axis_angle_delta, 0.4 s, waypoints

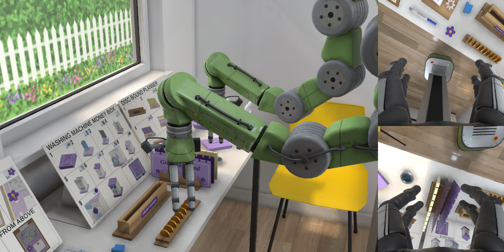R 403 -441 194, 0 0 -100, 0 100 0, 76, tips 18 -46 146, 18 46 147, -18 46 147, -18 -46 147. L 483 64 261, 0 -1 -100, 18 -98 1, 126, tips 18 74 147, 18 -74 147, -18 -74 147, -18 74 147. Base. Camera 388 995 812, 7 -92 -38, -100 -7 -1

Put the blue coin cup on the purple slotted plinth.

right position: 0.1 -0.3 -0.2; rotation: 1.00 0.02 0.01 0.2; gripper: 7.7; thumb: 0.0 0.0 0.0; index: 0.0 0.0 0.0; middle: 0.0 0.0 0.0; ring: 0.0 0.0 0.0
left position: 0.1 -0.3 0.0; rotation: 0.98 0.21 0.01 0.2
base: 1.8 -6.0 -0.5
